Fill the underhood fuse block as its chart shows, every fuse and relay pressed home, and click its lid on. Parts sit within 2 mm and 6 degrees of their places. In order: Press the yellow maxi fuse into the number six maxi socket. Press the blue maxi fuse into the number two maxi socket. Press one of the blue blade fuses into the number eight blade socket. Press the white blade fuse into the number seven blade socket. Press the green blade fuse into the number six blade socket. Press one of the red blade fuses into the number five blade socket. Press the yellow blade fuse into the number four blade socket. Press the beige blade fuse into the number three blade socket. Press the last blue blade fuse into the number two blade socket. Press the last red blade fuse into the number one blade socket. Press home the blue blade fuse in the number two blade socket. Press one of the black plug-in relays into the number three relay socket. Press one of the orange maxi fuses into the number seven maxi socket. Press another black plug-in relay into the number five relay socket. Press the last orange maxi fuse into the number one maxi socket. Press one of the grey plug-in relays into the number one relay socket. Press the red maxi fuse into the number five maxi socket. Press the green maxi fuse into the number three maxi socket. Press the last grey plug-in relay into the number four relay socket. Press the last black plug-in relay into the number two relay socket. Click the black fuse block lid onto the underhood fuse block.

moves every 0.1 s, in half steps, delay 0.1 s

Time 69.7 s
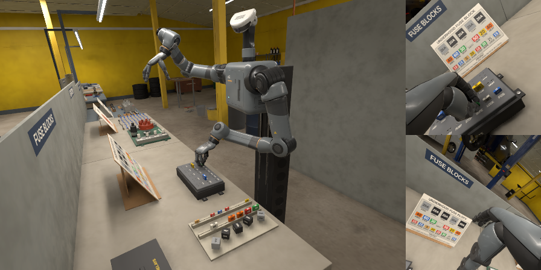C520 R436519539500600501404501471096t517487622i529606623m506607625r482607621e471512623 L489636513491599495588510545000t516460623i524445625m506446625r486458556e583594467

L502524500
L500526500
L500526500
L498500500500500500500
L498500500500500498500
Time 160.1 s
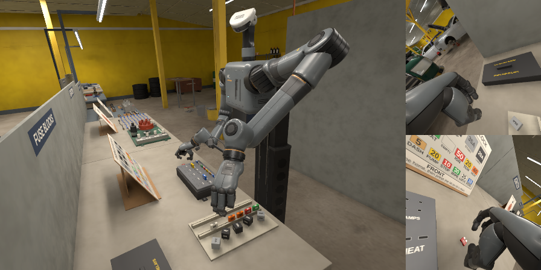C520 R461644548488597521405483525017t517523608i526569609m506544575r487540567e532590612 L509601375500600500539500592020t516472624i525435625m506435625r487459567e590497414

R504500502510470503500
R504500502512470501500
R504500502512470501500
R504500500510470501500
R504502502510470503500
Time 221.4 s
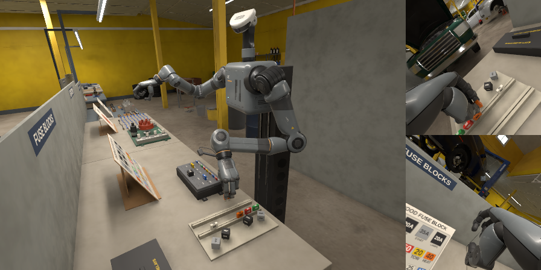C520 R406548552463592489412461473013t517526608i526567609m506544575r487541567e489553633 L515623425501600495477505597001t516463622i524445625m506444624r487459558e595591470

L447498617500544500500e494502501
L447502619502544500500e484504500
L447504619502544500500e478508501
L447502617502546500500e470512501
L447502619502546500500e462514504
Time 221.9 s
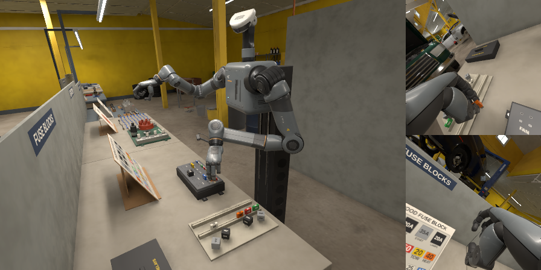C520 R406548553463592489412461473013t517526608i526567609m506544575r487541567e489553633 L501622457500600494517506598001t516463622i524445625m506444624r487458557e593592470

L447502619502544500500e457514507
L445502619502544502500e451512510
L445502619502546502500e447512512
L447502617500546500500e444512517
L447500617500544500500e438510521
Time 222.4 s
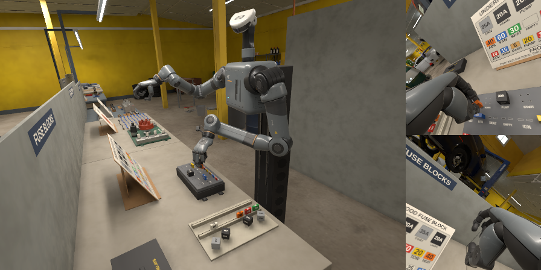C520 R406548553463592489412461473013t517526608i526567609m506544575r487541567e489553633 L487622488498600495556505583001t516463622i524445625m506444624r487458557e581595472

L447502617502544502500e438506521
L452508606502542502500e444502521
L460516591502536500500e454500517
L471528564502528500500
L482536538502520500500
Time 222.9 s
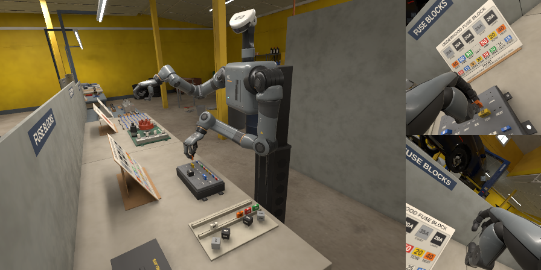C520 R406548553463592489412461473013t517526608i526567609m506544575r487541567e489553633 L474624517496600496583505556001t516463622i524445625m506444624r487458557e565597477

L492536515502512500500t509457473r500499499
L498530504
L500518500
hold
hold
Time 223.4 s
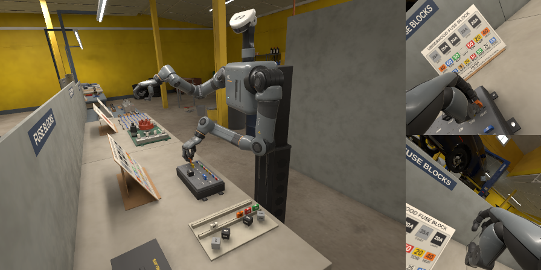C520 R406548552463592489412461473013t517526608i526567609m506544575r487541567e489553633 L472631522496600497588505547001t516463623i524445625m506445624r486457556e563596477

hold
hold
L498502500500502502500
L496504502
L498508502500502500500
L500510500
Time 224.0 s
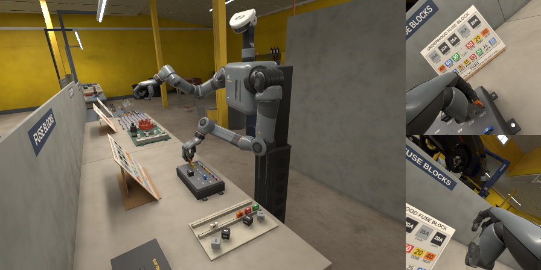C520 R406548552463592489412461473013t517526608i526567609m506544575r487541567e489553633 L471632522495600497588505547001t516463623i524445625m506445624r486457556e563596477

L500512498
L500512500
L500514500
L500516500
L500516500
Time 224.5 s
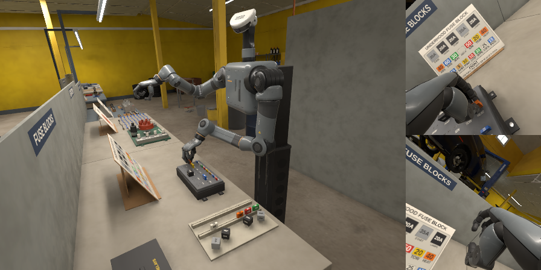C520 R406548553463592489412461473013t517526608i526567609m506544575r487541567e489553633 L471634522495600497589505546001t516463623i524445625m506445624r486457556e563596476

L500520500
L500524498
L500526498
L500526498
L500528500
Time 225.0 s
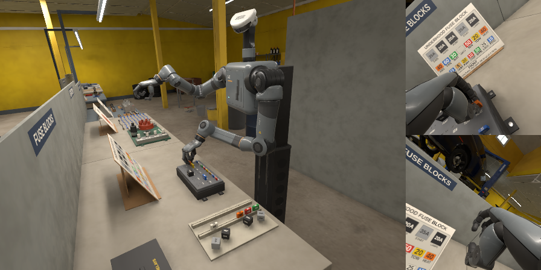C520 R407548552463592489412461473013t517526608i526567609m506544575r487541567e489553633 L471636522495600498589506546001t516463622i524445625m506445624r486457556e564596476

L500532500
L498502500500500498500
hold
hold
hold
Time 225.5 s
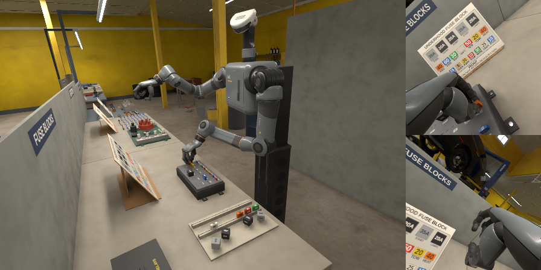C520 R406548552463592489412461473013t517526608i526567609m506544575r487541567e489553633 L471636522495600498589505546001t516463623i524445625m506445624r486457556e564597476

hold
hold
L500502500t504471486i499516493m500515492
L500500500t501495498i500503499m500503499
Lt500501500i500499500m500499500
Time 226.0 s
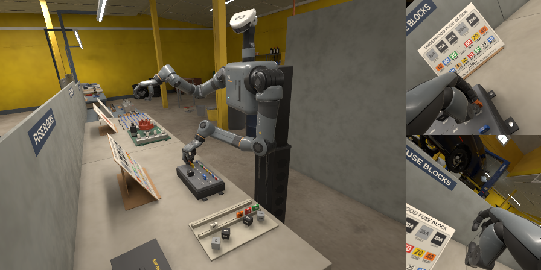C520 R406548552463592489412461473013t517526608i526567609m506544575r487541567e489553633 L471636522495600498589505546002t516463623i524445625m506445624r486457556e564597476

L500498500t500501500i500498500m500499500
L500492500t500501500i500498500m500498500
L500484500t500501500i500498500m500498500
L504474496t500506500i501493500m500492499r500501503
L509470487t501513500i501488500m500488500r500502506
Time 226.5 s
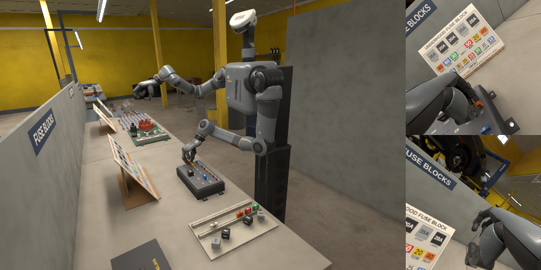C520 R406548553463592489412461473013t517526608i526567609m506544575r487541567e489553633 L471634522495600498589505546008t516467623i524442625m506442625r486457556e564597477

L518474468500496498500t501515501i501485500m500485500r500502507e513498474
L530478446500494498500t501510500m500489500r500502507e525496455
L545486420500492500500t500505500e550494442
L557494401500492500500r500500503e573488435
L564498392500490498500i500499500e585478434
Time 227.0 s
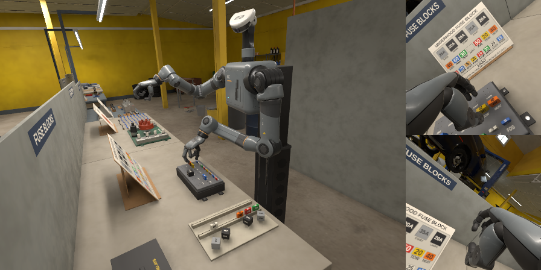C520 R406548553463592489412461473013t517526608i526567609m506544575r487541567e489553634 L478628511496600498587505550038t517481623i526426625m506426624r487460565e571596468

L566498388500490498500r500500501e589466433
L566500388500490498500e589456435
L564500388500488498500e589446437
L564500388500488498500e586434442
L564502388500490498500e584424446
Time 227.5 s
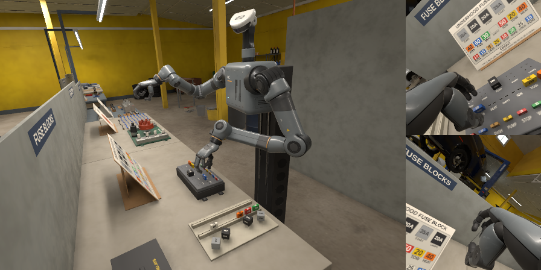C520 R406548552463592489412461473013t517526608i526567609m506544575r487541567e489553633 L495627481497600498582503557040t517482623i526425625m506425624r487460567e595586450

L564500390500490498500e581414450
L564500390500488500500e576406457
L564500388500488500500
L564500388500490498500
L564500390500490498500
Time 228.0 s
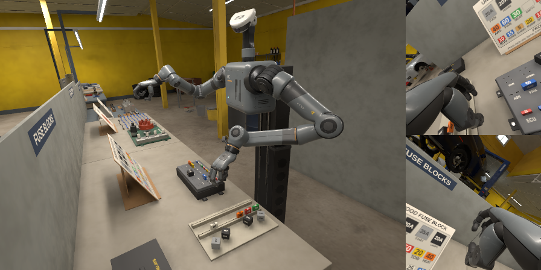C520 R406548552463592489412461473013t517526608i526567609m506544575r487541567e489553633 L511627453498600499576502565040t517482623i526425625m506425624r487460567e616561438

L564502390500490500500e546410497
L564506390500488500500e536422502
L560512394498490498500e529444509
L547528416498490498500e516482512
L532544442e505510511
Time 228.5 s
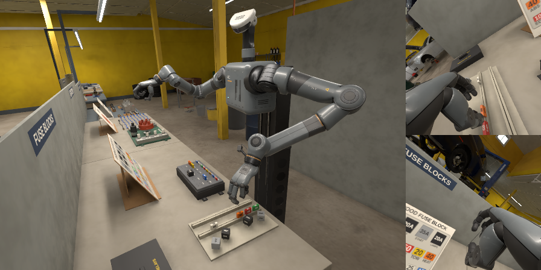C520 R406548552463592489412461473013t517526608i526567609m506544575r487541567e489553633 L530629421500600500569500572040t517482623i526425625m506425624r487460567e627539437

L515548470500494500500e497528508
L505542491
L500526502
hold
hold
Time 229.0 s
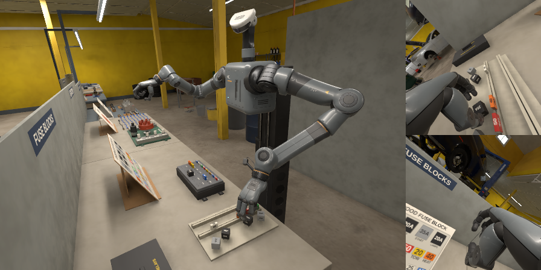C520 R406548552463592489412461473013t517526608i526567609m506544575r487541567e489553633 L535639413500600501566500575040t517482623i526425625m506425624r487460567e627544439

hold
hold
L504512498
L506524495500502500500
L504526498
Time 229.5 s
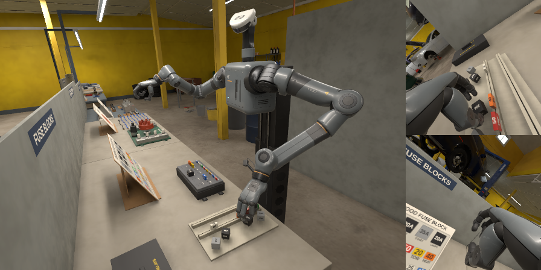C520 R406548552463592489412461473013t517526608i526567609m506544575r487541567e489553633 L535640413500600500566500575040t517482623i526425625m506425624r487460567e627545440

L502520500
L500512500
hold
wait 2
L500500500t500495500i499506499m500505500
L500502500
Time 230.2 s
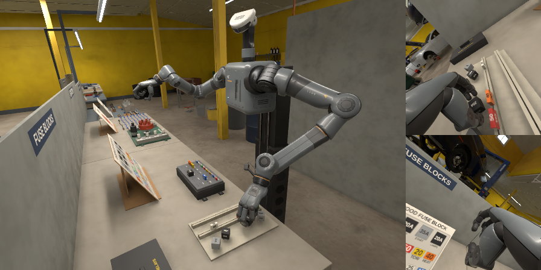C520 R406548552463592489412461473013t517526608i526567609m506544575r487541567e489553633 L536645413500600500567500574040t517482623i526425625m506425624r487460567e627548441

Li499506500m500505500
Lt500496500i500504500m500505500
Li500504500m500505500
Lt500497500i500505500m500505500
Lt500499500m500505500
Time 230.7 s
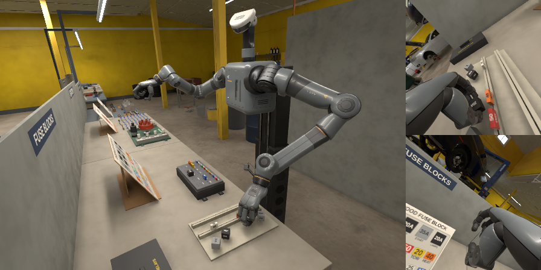C520 R406548552463592489412461473013t517526608i526567609m506544575r487541567e489553633 L536645413500600500567500574028t517476623i525432625m506432624r487460567e627548441

Lt501491498i500503499m500504498
L500502502t503472491i499512496m500512495r500500498
L500500502t506456479i498520492m500519490r500500497
L500486500t506453476i498523490m500522489
L500470500t506453476i498526490m500524488r500500497
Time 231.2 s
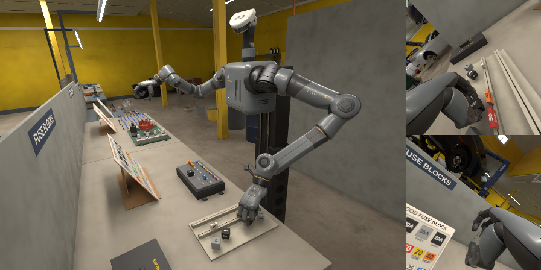C520 R406548552463592489412461473013t517526608i526567609m506544575r487541567e489553633 L536645413500600500567500574021t517473623i525435624m506435624r487460565e627548441

L500454500i498526489r500500497e506460485
L496440504e504450481
L478424515t509454475r500500497e499450476
L455416525e486464469
L424438543e461504454
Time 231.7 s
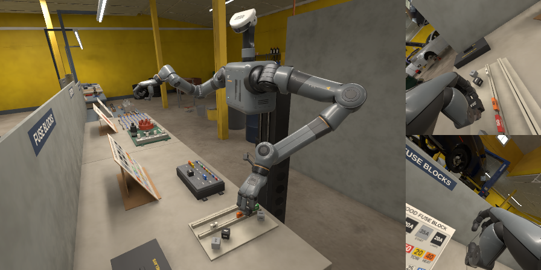C520 R406548552463592489412461473013t517526608i526567609m506544575r487541567e489553633 L534631414500600500567500574021t515473623i525435624m506435624r487460561e628538437

L400468556r500499498
L390488563
L391496567
L396498576500502500500r500499499
L401498584500504500500
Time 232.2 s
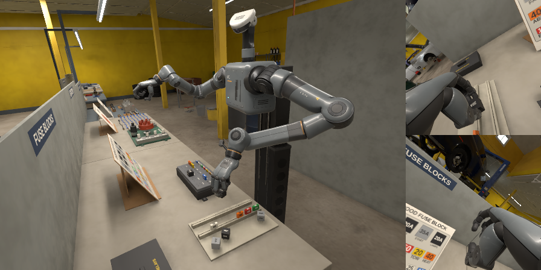C520 R406548552463592489412461473013t517526608i526567609m506544575r487541567e489553633 L508623429500600500567500575021t516473623i525435624m506435624r487459558e610552425

L408498589500508500500
L412498595500512500500r500499499
L419498602502514500500e398566528
L425498605502514502500e401556533
L434500610500512502500e406550543
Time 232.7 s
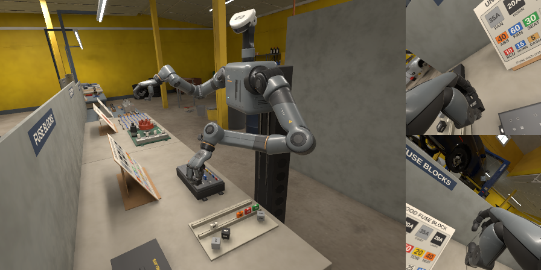C520 R406548553463592489412461473013t517526608i526567609m506544575r487541567e489553633 L486623450501600499571500570021t516473623i525435624m506435624r486458557e582576429

L443500615500512500500e411544550
L451498620502514500500e416536556
L458498622502514500500e422530559
L466500623502514502500e429526563
L474502624500514502500e435520566
